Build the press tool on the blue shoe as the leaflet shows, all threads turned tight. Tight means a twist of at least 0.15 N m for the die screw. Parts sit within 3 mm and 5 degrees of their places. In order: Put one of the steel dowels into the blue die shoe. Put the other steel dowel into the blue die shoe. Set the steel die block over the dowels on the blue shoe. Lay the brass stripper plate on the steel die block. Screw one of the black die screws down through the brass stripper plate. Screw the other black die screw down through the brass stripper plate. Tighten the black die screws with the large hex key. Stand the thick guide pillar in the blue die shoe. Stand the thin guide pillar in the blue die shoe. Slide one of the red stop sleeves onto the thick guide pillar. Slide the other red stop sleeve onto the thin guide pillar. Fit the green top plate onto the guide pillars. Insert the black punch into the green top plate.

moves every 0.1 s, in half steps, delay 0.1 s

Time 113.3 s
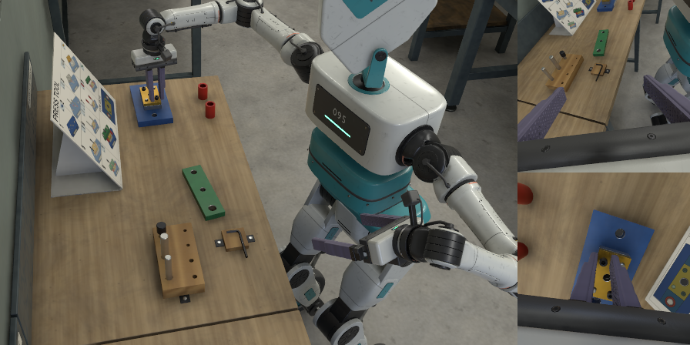C542 R437794651500600500414500449021e507729680 L556738467448557563580508559128e649743445

R500500500500390500500
R500500500500398500500
R500500500500438500500
R500500500500478500500
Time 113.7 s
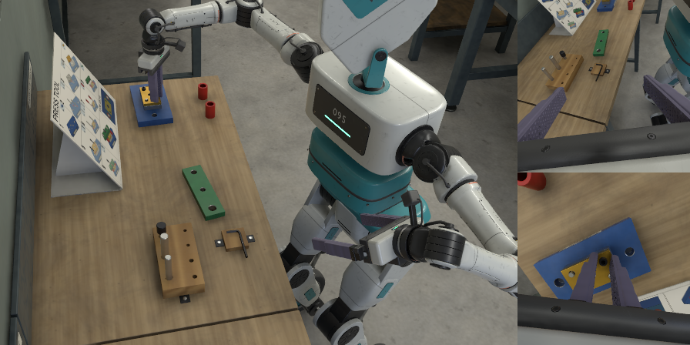C542 R437794651500600500477500403021e507729680 L556738467448557563580508559128e649743445

hold
R501500502500500500479
Re498506501
hold
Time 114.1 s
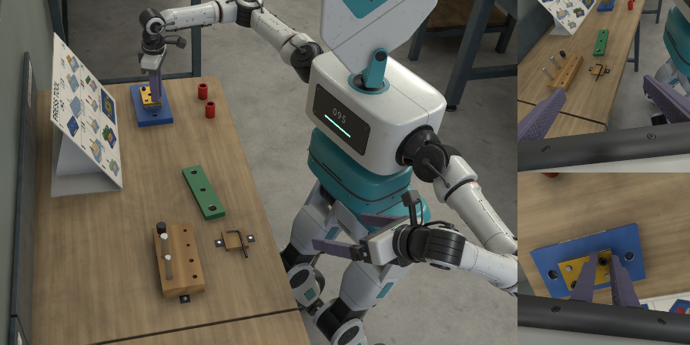C542 R437794651500600500487500401021e507729680 L556738467448557563580508559128e649743445

R499500498
hold
hold
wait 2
R499500498500546500500
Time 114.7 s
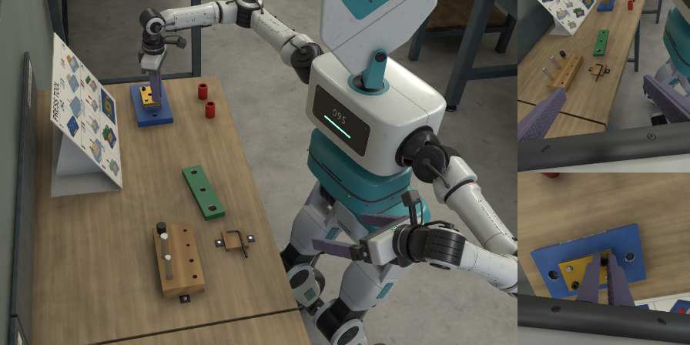C542 R437794651500600500487500401011e507729680 L556738467448557563580508559128e649743445

R499500498500592500500
R500500500500608500500
R500500500500608500500
R500500500500610500500
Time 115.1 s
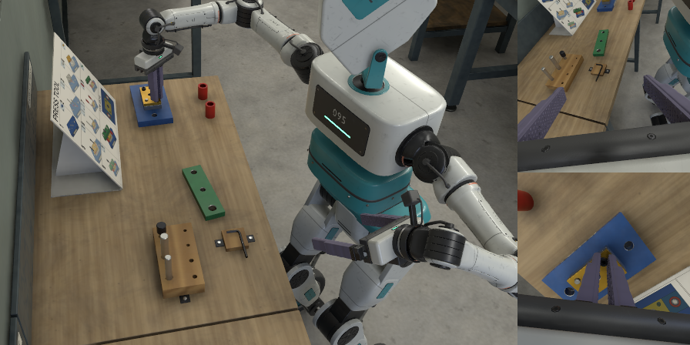C542 R437794651500600500437500422011e507729680 L556738467448557563580508559128e649743445

R500500500500610500500
R500500500500608500500
R500500500500608500500
R500500500500610500500
